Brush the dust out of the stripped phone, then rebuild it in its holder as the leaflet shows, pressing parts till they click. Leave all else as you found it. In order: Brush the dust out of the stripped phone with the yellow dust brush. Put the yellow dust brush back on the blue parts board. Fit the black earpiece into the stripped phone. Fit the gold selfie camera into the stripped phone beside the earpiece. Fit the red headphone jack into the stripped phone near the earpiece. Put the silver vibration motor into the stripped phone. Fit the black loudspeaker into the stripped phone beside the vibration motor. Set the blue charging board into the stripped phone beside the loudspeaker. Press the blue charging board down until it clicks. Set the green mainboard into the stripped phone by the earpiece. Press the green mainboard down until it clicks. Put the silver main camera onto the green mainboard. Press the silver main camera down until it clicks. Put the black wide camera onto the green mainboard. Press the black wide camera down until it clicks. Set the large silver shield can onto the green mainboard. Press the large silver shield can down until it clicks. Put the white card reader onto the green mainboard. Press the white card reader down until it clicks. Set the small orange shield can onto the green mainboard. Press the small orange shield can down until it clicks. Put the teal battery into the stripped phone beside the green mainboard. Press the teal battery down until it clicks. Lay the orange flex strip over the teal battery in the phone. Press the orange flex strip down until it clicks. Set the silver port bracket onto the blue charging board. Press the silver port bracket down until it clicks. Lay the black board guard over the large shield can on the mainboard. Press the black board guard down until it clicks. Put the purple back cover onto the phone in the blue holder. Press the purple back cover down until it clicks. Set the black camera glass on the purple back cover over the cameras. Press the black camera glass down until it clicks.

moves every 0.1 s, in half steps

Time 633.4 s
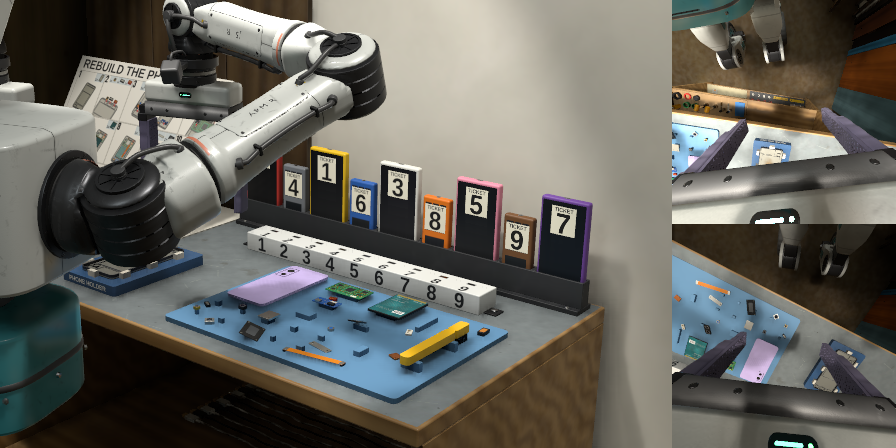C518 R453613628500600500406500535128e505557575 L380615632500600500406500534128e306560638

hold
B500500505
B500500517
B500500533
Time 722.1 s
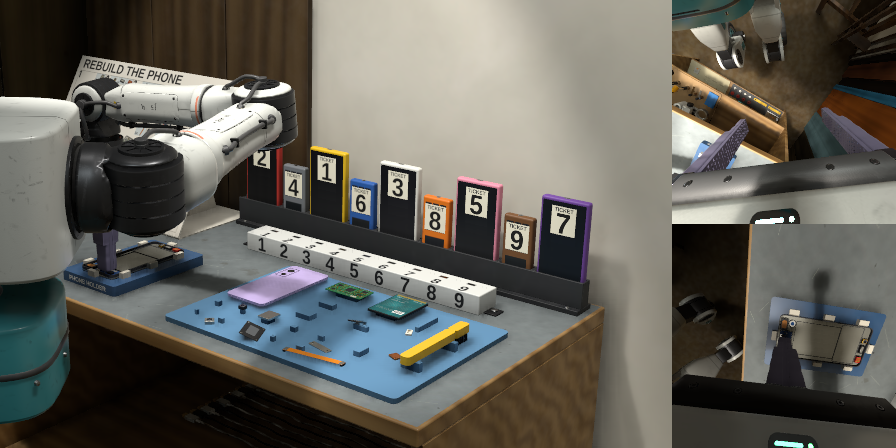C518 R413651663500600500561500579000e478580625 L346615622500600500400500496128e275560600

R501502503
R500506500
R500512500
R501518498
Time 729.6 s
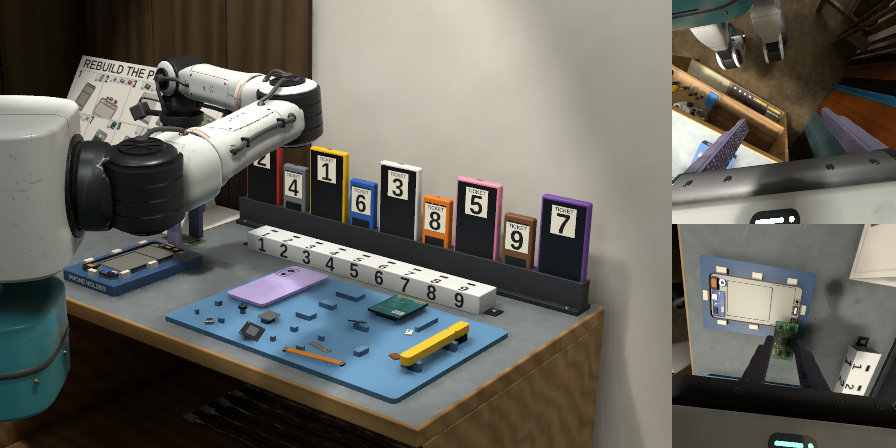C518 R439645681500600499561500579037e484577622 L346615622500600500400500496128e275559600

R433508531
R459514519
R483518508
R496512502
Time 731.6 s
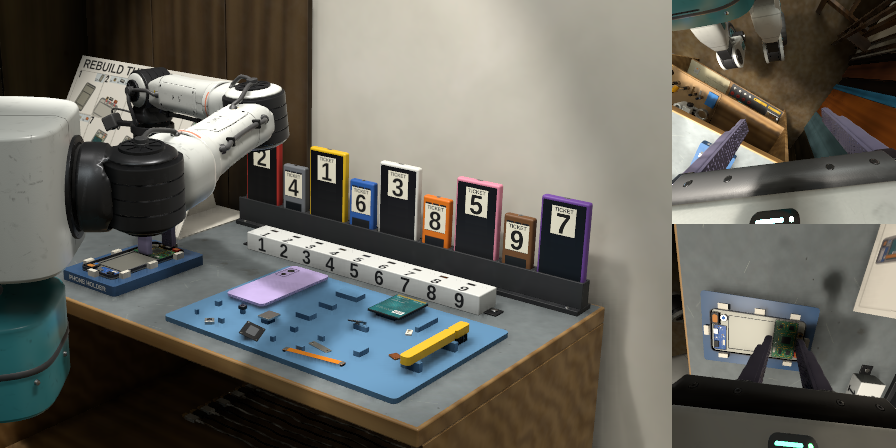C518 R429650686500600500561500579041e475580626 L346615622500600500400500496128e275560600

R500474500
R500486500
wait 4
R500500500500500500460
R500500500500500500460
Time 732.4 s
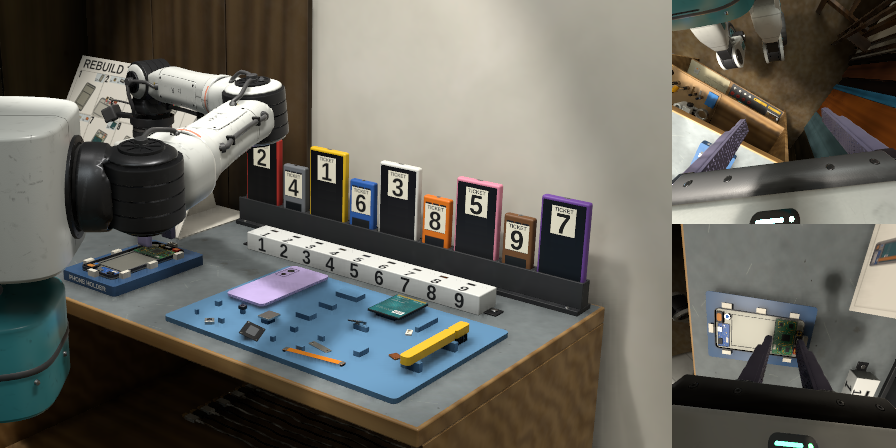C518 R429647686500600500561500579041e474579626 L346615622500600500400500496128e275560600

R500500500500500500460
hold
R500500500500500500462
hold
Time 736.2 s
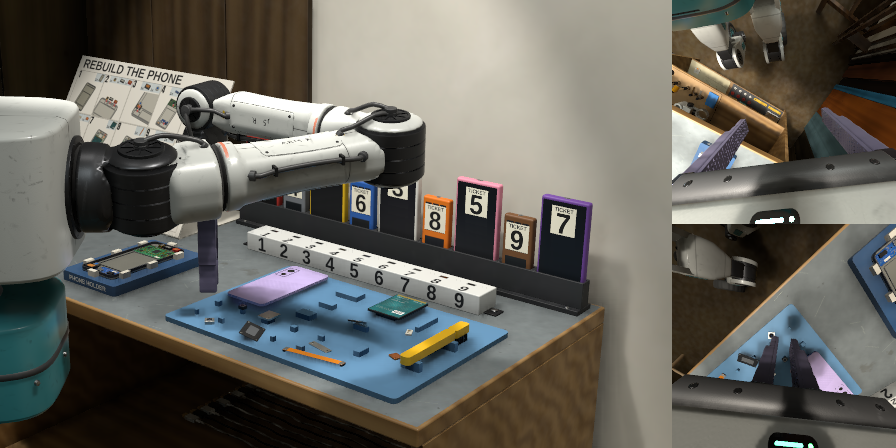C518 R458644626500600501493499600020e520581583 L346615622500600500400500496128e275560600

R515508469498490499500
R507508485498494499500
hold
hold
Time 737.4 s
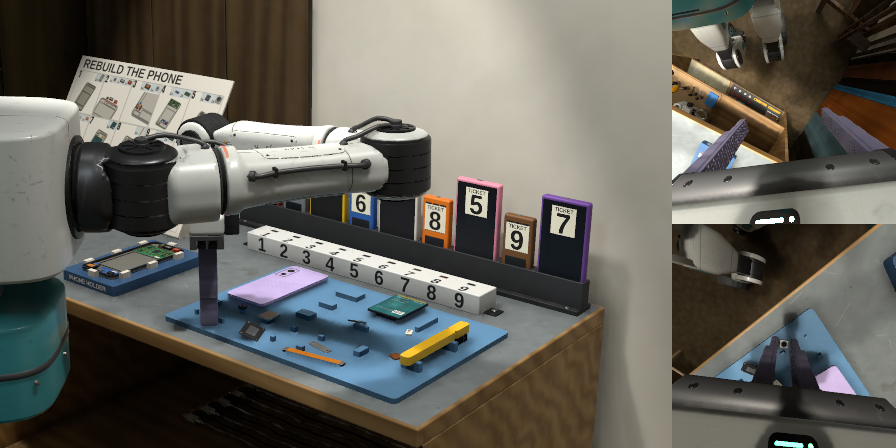C518 R458655622500600500489500599020e521584581 L346615622500600500400500496128e275560600

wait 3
R500500500500500500497
R500500500500500500496
hold
hold
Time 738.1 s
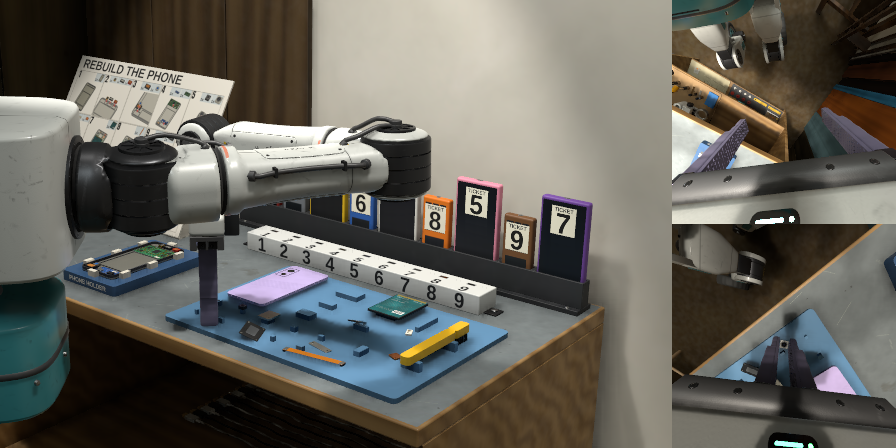C518 R458655622500600500489500599016e521584581 L346615622500600500400500496128e275560600

R500500500500500500497
hold
R500500500500500500497
hold
hold
R500500500500500500496
R500500500500500500508
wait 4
R500484500
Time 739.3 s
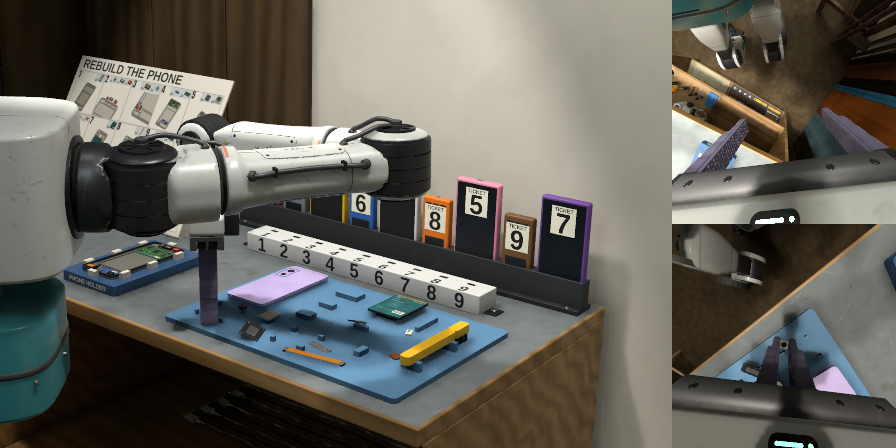C518 R458655622500600500489500599014e521584581 L346615622500600500400500496128e275560600

R498466506500502500500e498484503
R487456527500508500500
R474456552500516500500
R463470576500524500500
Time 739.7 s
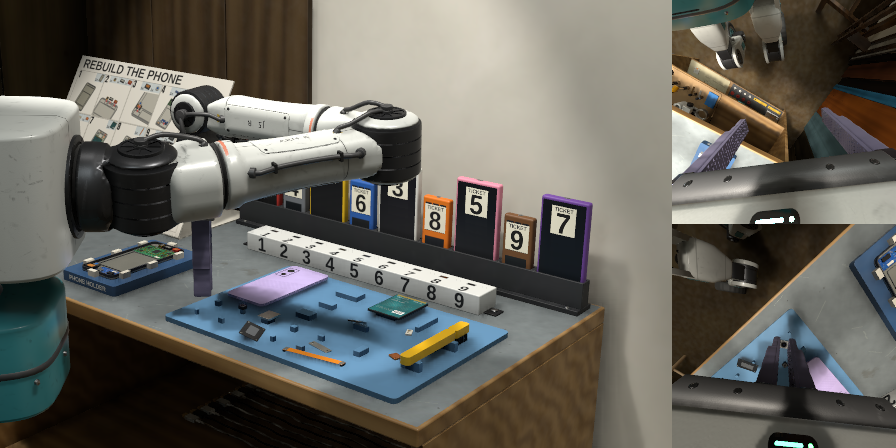C518 R454645630500600500498500600014e518580587 L346615622500600500400500496128e275560600

R455486592500530500500
R452496597500530500500e444486580
R453500600503530499500e438486574
R453500600503532499500
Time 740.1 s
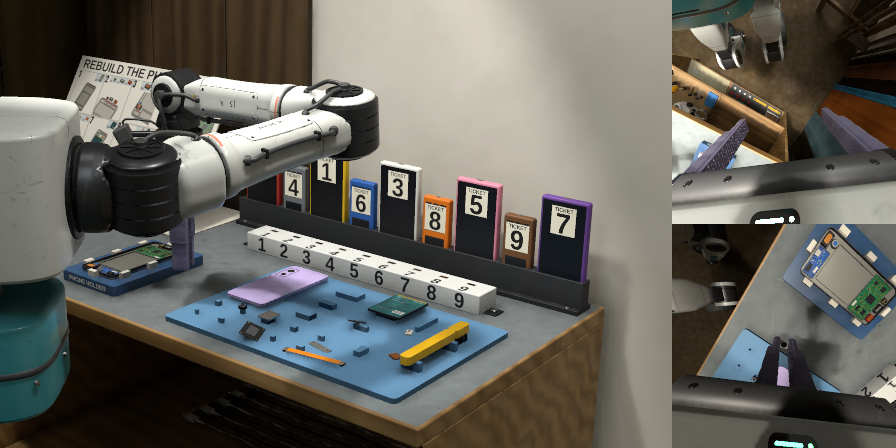C518 R443644651500600499522501598014e506577606 L346615622500600500400500496128e275560600

R453500600502532501500
R453502600504530500500
R453502600504530500500
R452500602503532499500
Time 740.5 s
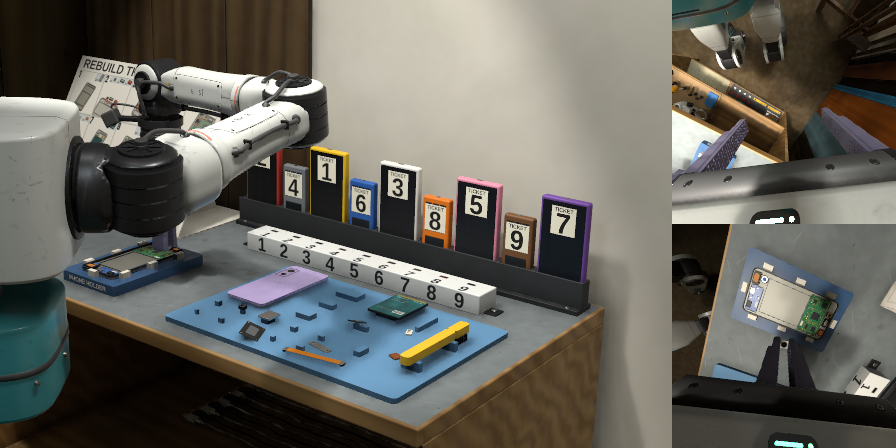C518 R434644671500600499541501591014e489577620 L346615622500600500400500496128e275560600

R454502599503530499500
R460506588504526500500
R468510572504522500500
R481516545503514499500
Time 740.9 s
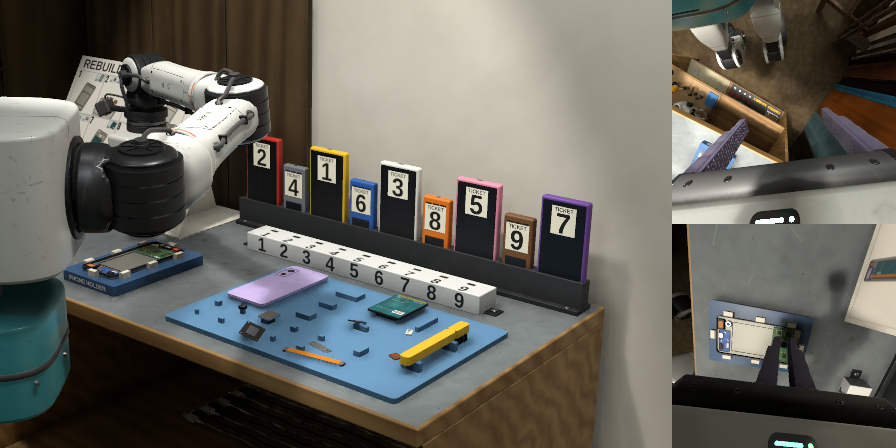C518 R425646690500600499560501580014e468579628 L346615622500600500400500496128e275560600

R493518522503506499500
R499512509
hold
R500502500
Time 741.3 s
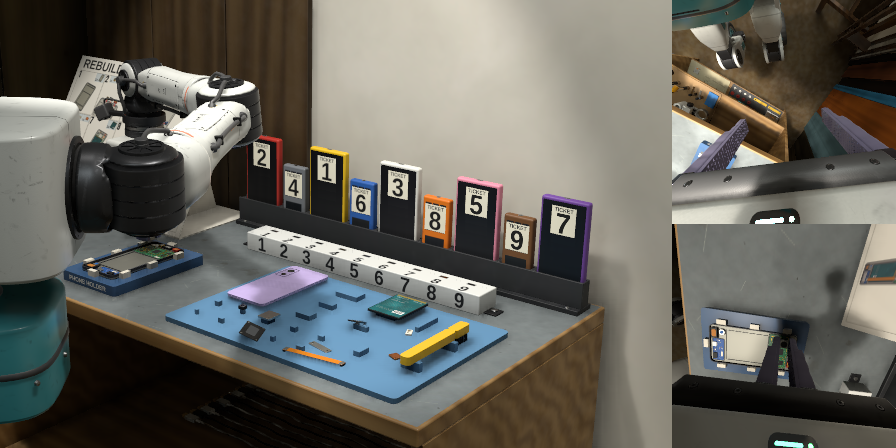C518 R424648692500600500561500579014e465580629 L346615622500600500400500496128e275560600

hold
hold
hold
R500508500
R500514500
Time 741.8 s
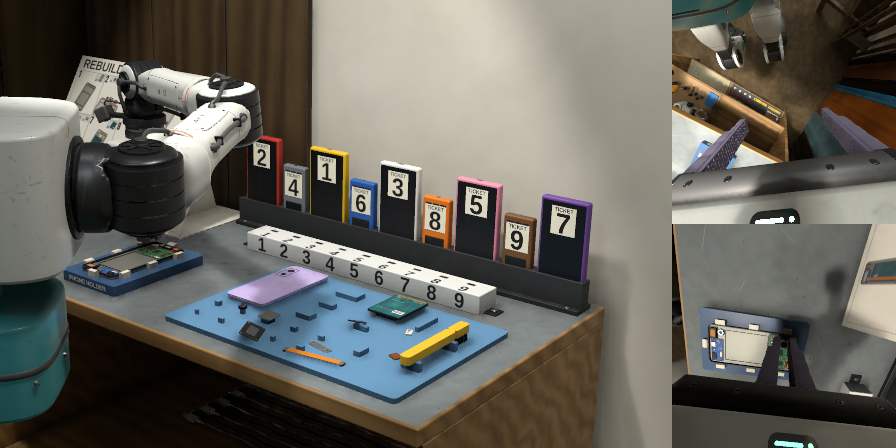C518 R424648692500600500561500579014e465580629 L346615622500600500400500496128e275560600

R500514500
R500510500
R500506500
hold
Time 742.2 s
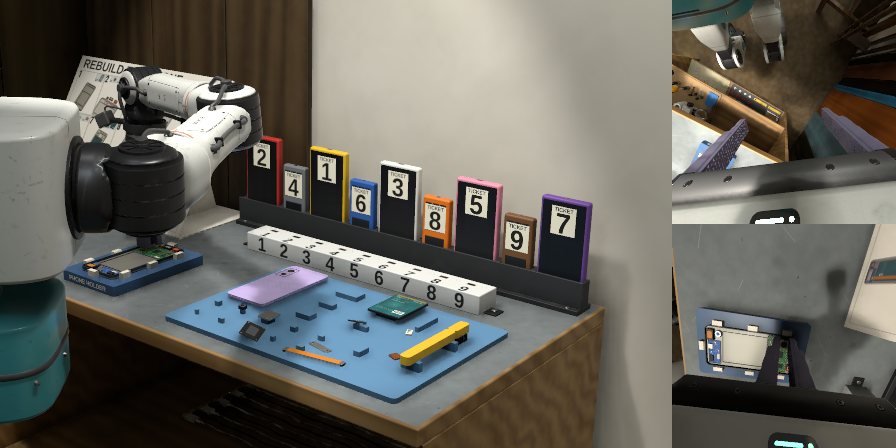C518 R424651692500600500561500579014e465582629 L346615622500600500400500496128e275560600

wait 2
R500500500500500500510
R500500500500500500504
R500492500
R500476500
R500474500
R500486500500500500497
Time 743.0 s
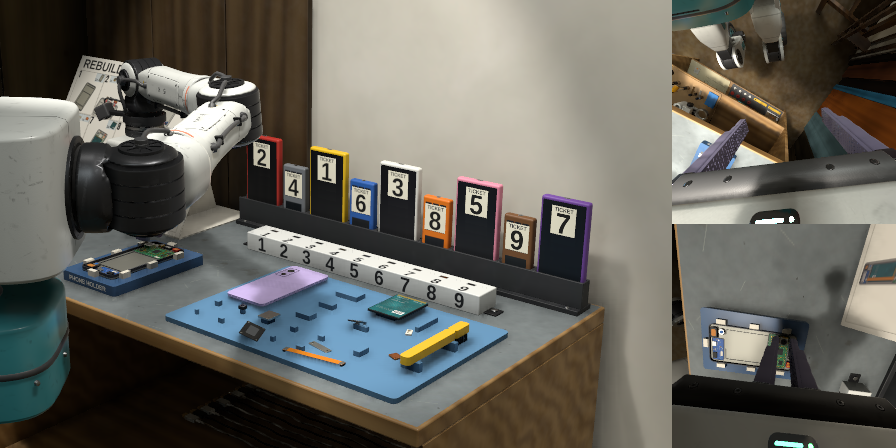C518 R424648692500600500561500579017e465580629 L346615622500600500400500496128e275560600

hold
hold
hold
R500500500500500500497
hold
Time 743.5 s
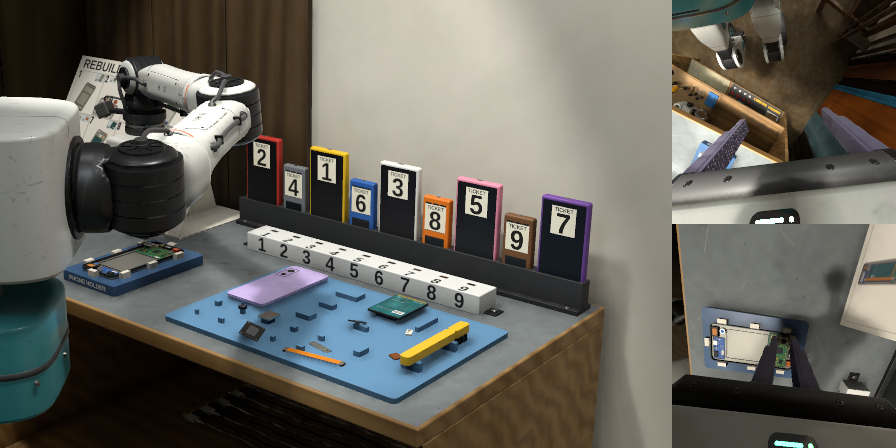C518 R424647692500600500561500579021e465580629 L346615622500600500400500496128e275560600

hold
R500502500500500500479
hold
hold
hold
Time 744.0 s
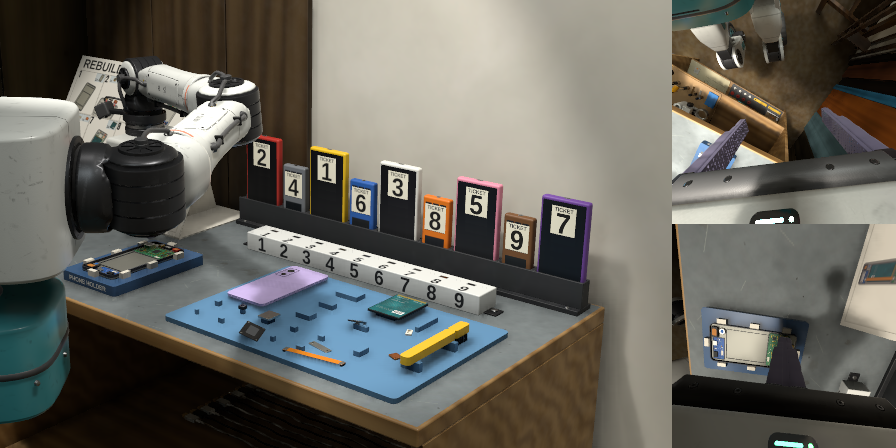C518 R424647692500600500561500579000e465580629 L346615622500600500400500496128e275560600

R500504500
R501514498
R501520498
R500516500
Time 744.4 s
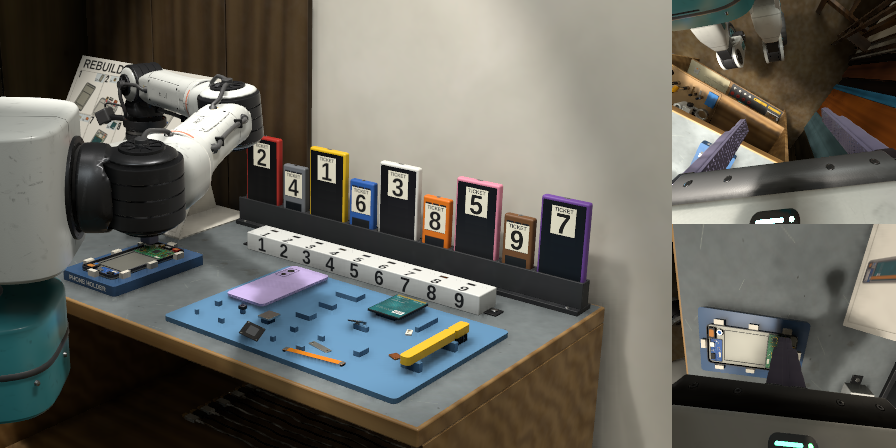C518 R424650692500600500561500579000e466581629 L346615622500600500400500496128e275560600

R500512500
R500514500
R500520500
R500526500
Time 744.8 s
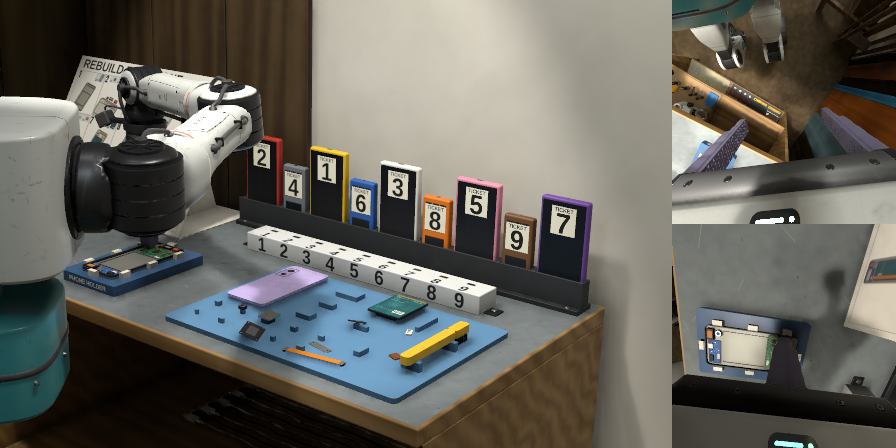C518 R424651692500600501561500579000e466582629 L346615621500600500400500496128e275560600

R500528500
hold
R500522500
R500508500
R500502500
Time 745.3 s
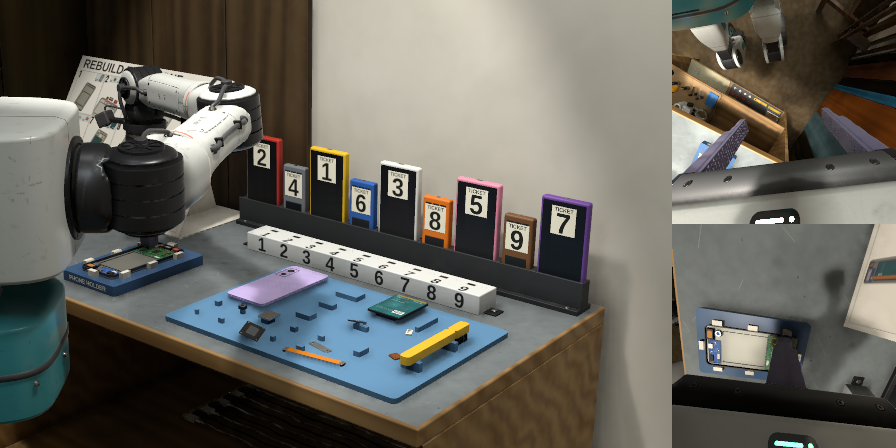C518 R424651692500600500561500579000e465582629 L346615622500600500400500496128e275560600

R500502500
hold
hold
R500502500
R501492498500500500516
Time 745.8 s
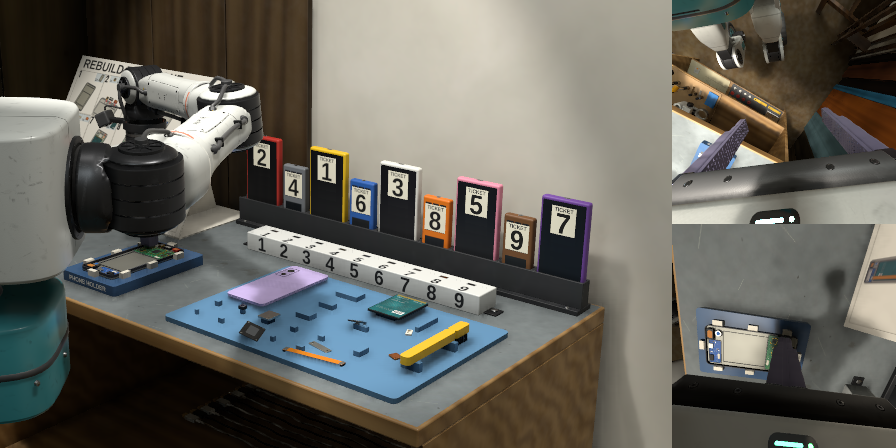C518 R424651692500600500561500579000e465582629 L346615622500600500400500496128e275560600

R504474493
R517466477
R539476449
R554488430e594482465
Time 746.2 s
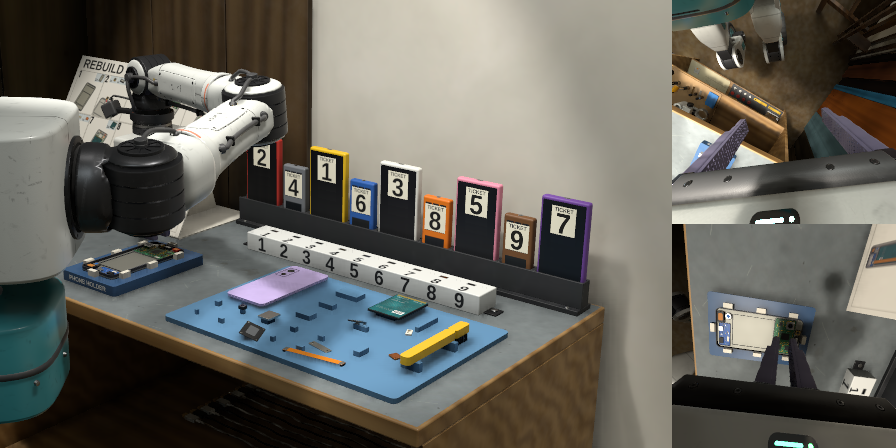C518 R430645684500600501561499579016e474579626 L346615622500600500400500496128e275560600

R559494422
R559498419
R560502417497498501500
R562500418
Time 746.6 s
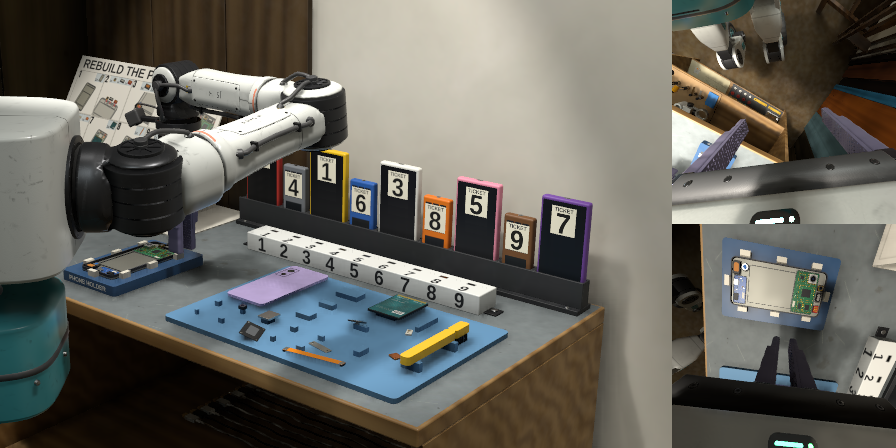C518 R443644666500600501561500580016e495577615 L346615622500600500400500496128e275560600

R561500420
R561500420498498499500
R562500418
R562502418
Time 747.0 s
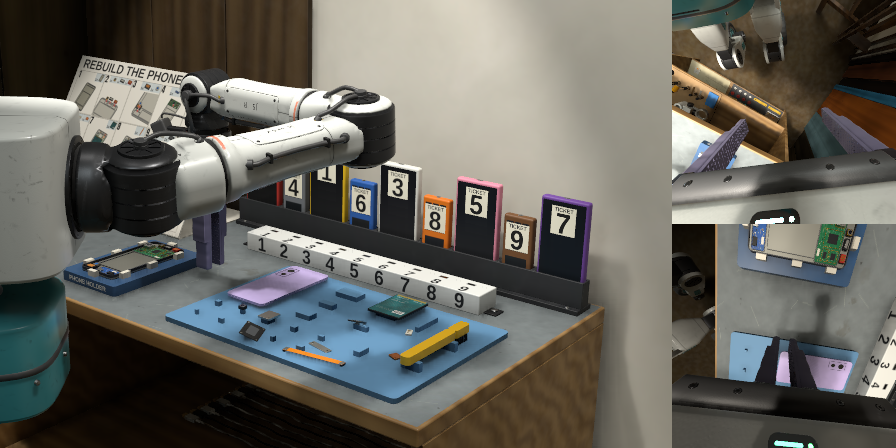C518 R457644649500600501560499580016e511578600 L346615622500600500400500496128e275560600

R561502420
R556500424
R551500431
R542504446
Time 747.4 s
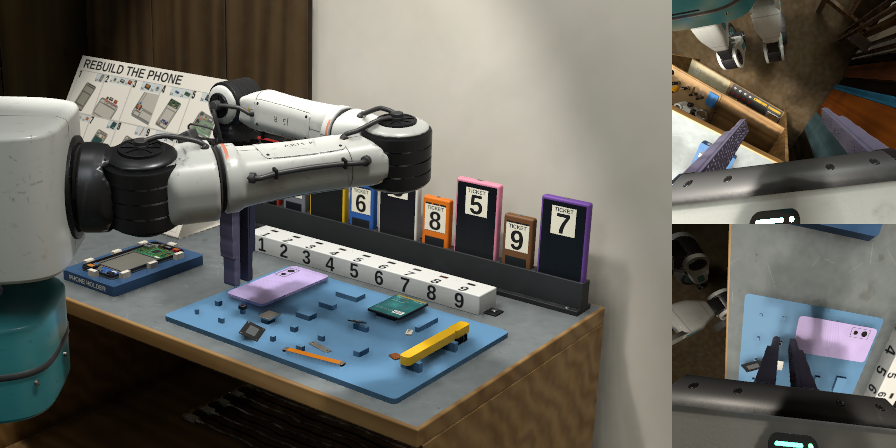C518 R468644633500600501560499580016e521581581 L346615622500600500400500496128e275560600

R526508467497498501500
R512508484
R503504495498500499500
hold
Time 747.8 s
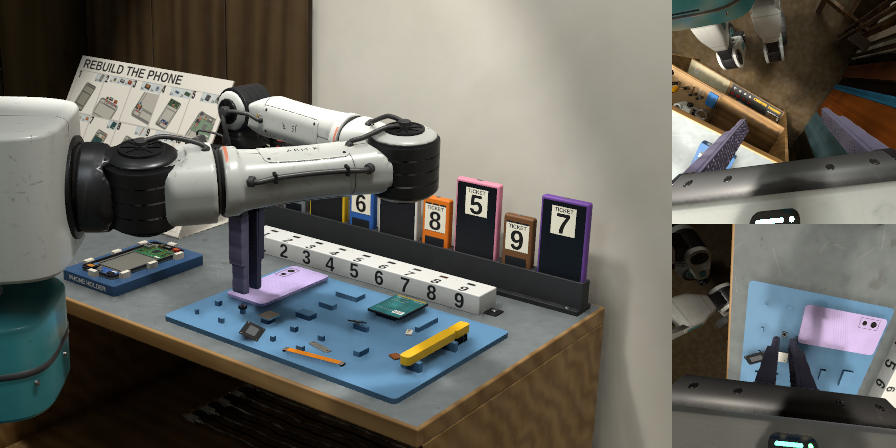C518 R471646630500600500559500581016e523583575 L346615622500600500400500496128e275560600

R500500500
hold
R496508502
R487520509500504500500
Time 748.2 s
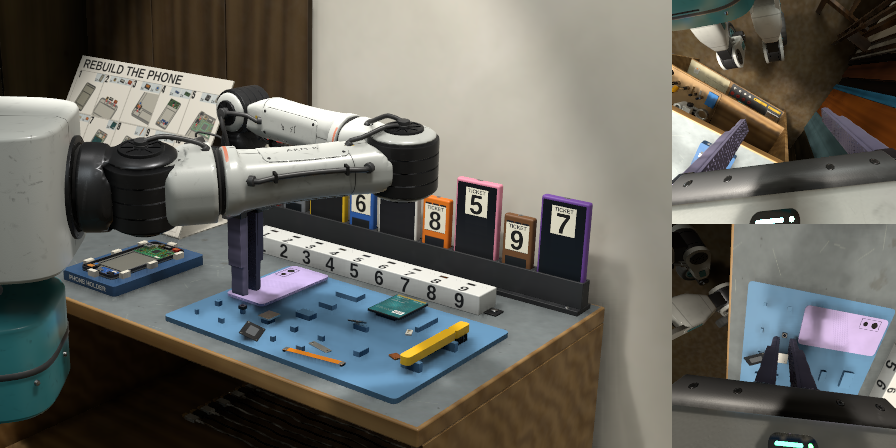C518 R470646630500600500559500580016e523583576 L346615622500600500400500496128e275560600

R486526510500506500500
R494526506
R499522502
R500516500
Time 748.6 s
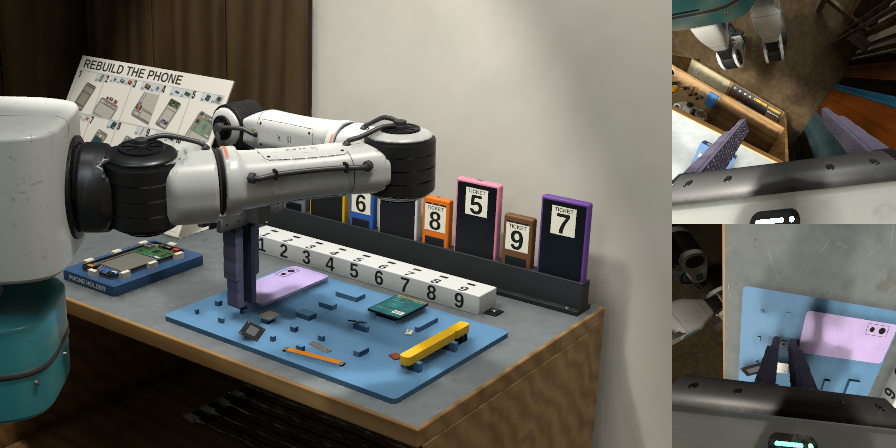C518 R469652631500600500562500579016e522583578 L346615622500600500400500496128e275560600

R500510500
hold
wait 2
R500500500500500500497
R500500500500500500496
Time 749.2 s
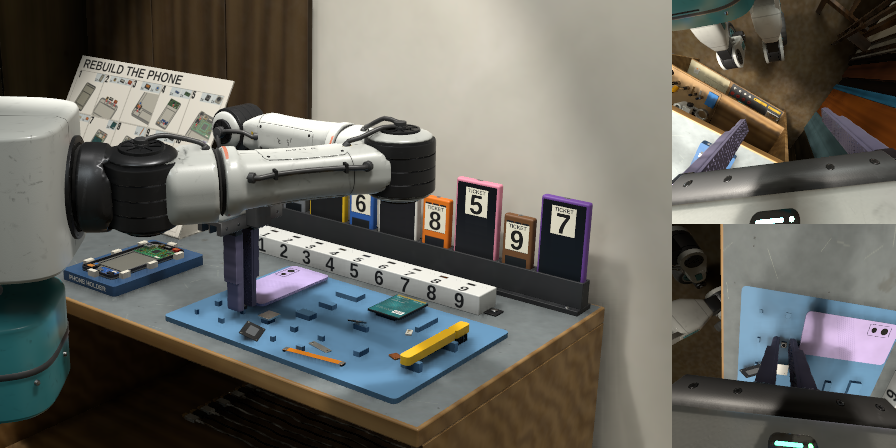C518 R469653631500600500561500579016e522584578 L346615622500600500400500496128e275560600

hold
hold
R500500500500500500497
hold
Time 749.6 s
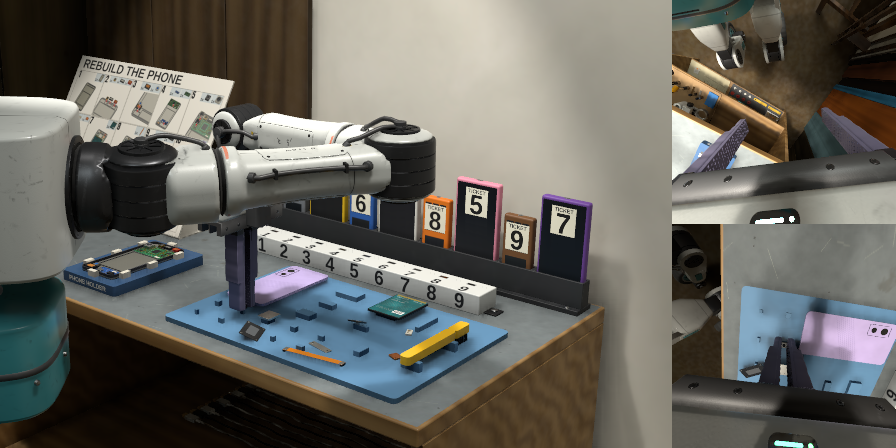C518 R469653631500600500561500579010e522584578 L346615622500600500400500496128e275560600

hold
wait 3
R500484500
R495468504500496500500
R479462525500480500500e487480532
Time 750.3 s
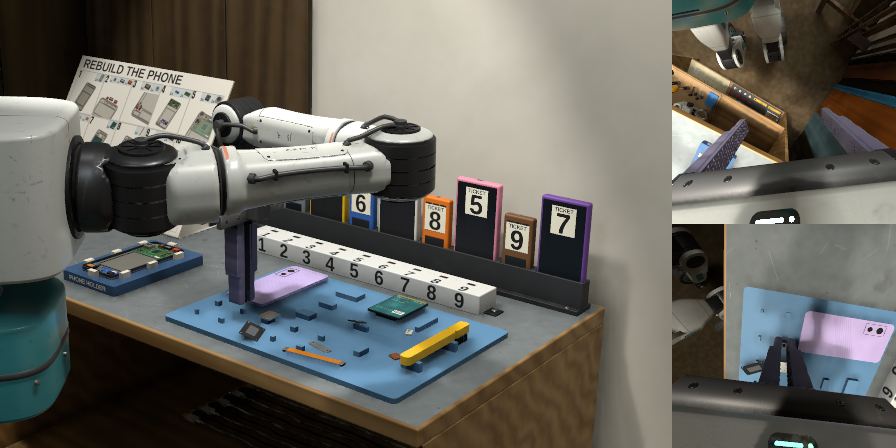C518 R468650631500600500561500580010e522583579 L346615622500600500400500496128e275560600

R461466546500464500500
R446478565500450500500
R438490574500440500500
R433498578500438500500
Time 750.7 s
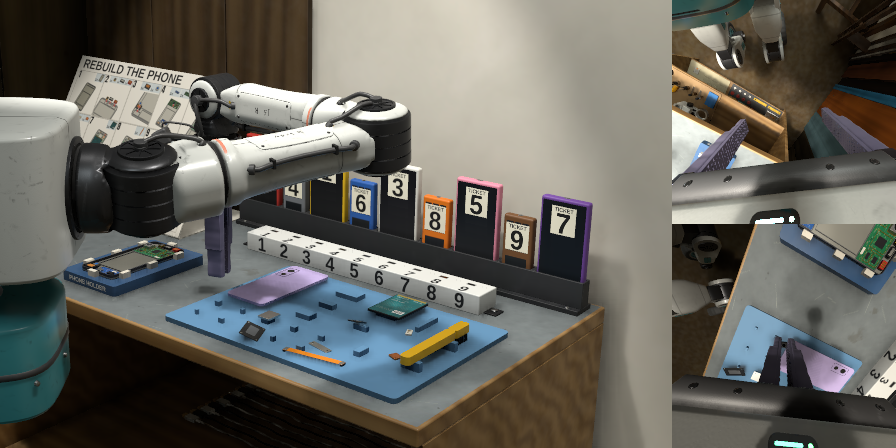C518 R457644645500600500528500596010e514579595 L346615622500600500400500496128e275560600

R433500578500438500500
R435500580502436501500
R434500581503436499500
R434500581503438499500e420492565
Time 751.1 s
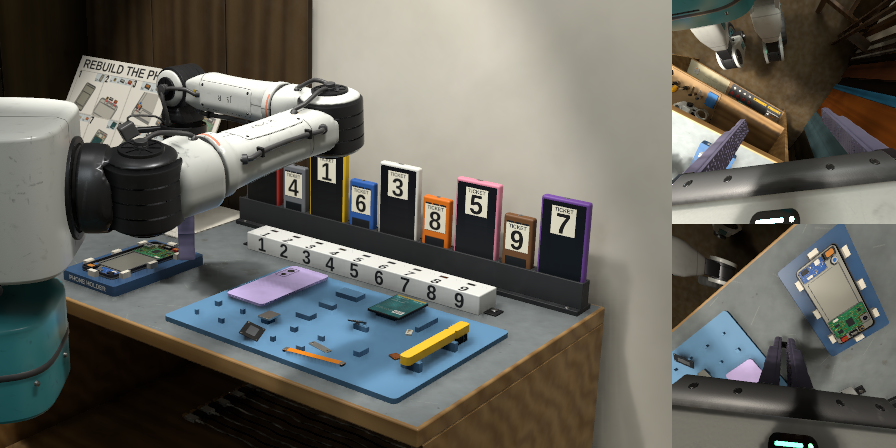C518 R443644662500600499480501598010e498578613 L346615622500600500400500496128e275560600

R434502581502438501500
R434502581502438501500
R436502578503438499500
R444504569504444500500
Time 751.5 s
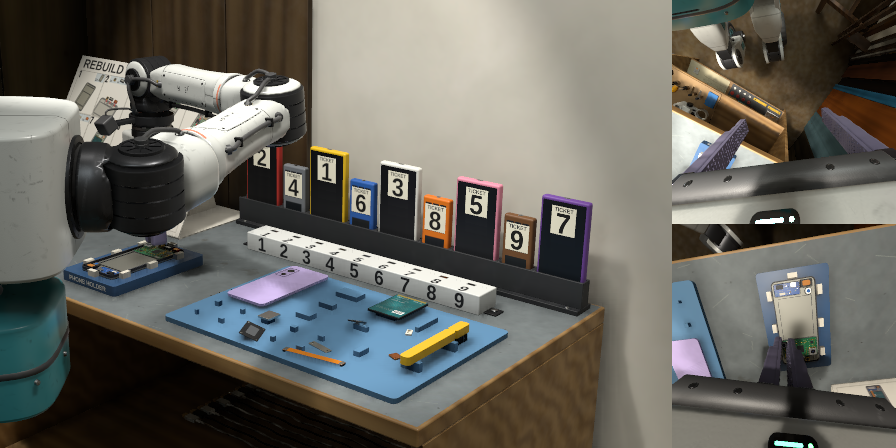C518 R430645678500600498442501581010e478578625 L346615622500600500400500496128e275560600

R456510557504456500500
R475516536503474499500
R489518517502488501500
R498512506
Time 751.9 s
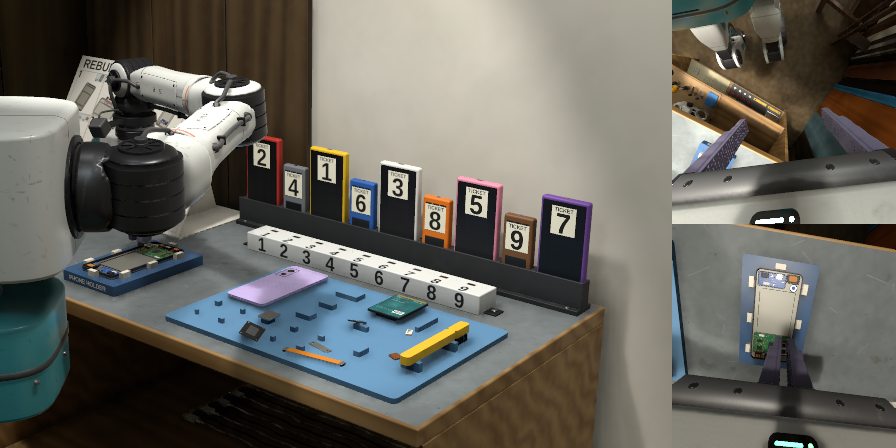C518 R421647688500600499421501562010e467580629 L346615622500600500400500496128e275560600

hold
hold
R502508501
R501516503
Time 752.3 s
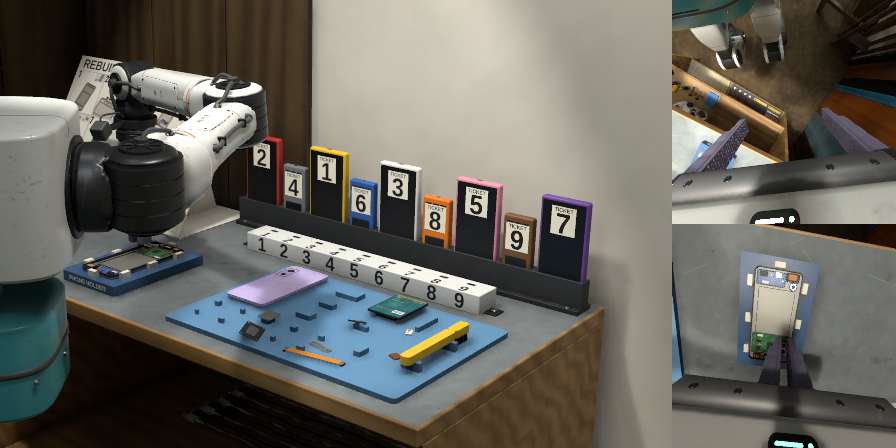C518 R421648688500600500421500561010e467581629 L346615622500600500400500496128e275560600

R501516503
R500510500
R500504500
hold
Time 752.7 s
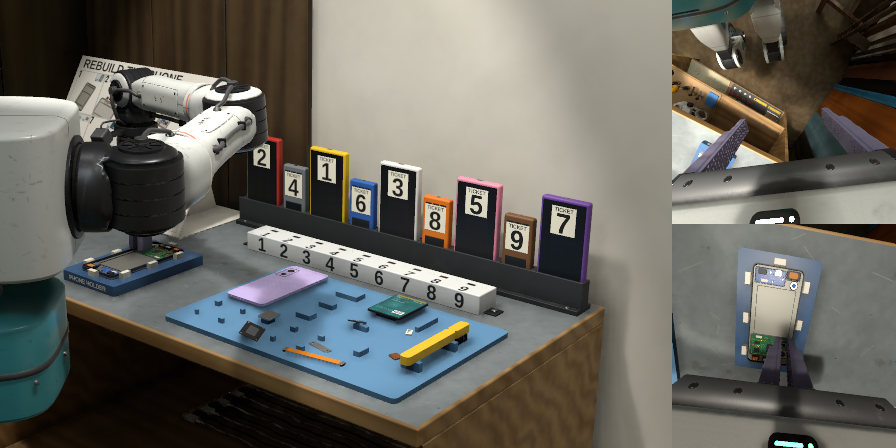C518 R421651688500600500421500561010e467582629 L346615622500600500400500496128e275560600

hold
R500500500500500500504
hold
R500496500
R500484500
R500472500
